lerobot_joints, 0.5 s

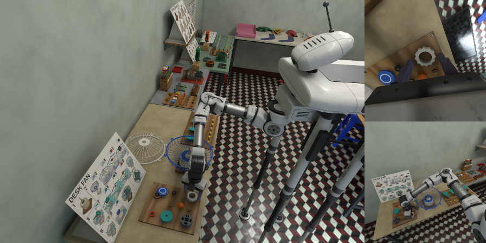R joints 21 99 -106 109 -87 73 24, 644 245 37, 1 -1 -100, -89 45 -1, 66. Torso joints 648. Base. Camera 732 970 1044, -1 -79 -61, -100 -2 5
{"j1.pos": 20.6, "j2.pos": 99.0, "j3.pos": -105.7, "j4.pos": 109.0, "j5.pos": -87.1, "j6.pos": 72.9, "j7.pos": 23.6, "grip.pos": 60, "t1.pos": 648.4, "forward.pos": 0.0, "left.pos": 0.0, "turn_left.pos": 0.0}

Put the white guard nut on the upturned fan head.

{"j1.pos": 20.3, "j2.pos": 98.1, "j3.pos": -106.7, "j4.pos": 108.7, "j5.pos": -88.2, "j6.pos": 72.1, "j7.pos": 23.8, "grip.pos": 60, "t1.pos": 648.4, "forward.pos": 0.0, "left.pos": 0.0, "turn_left.pos": 0.0}
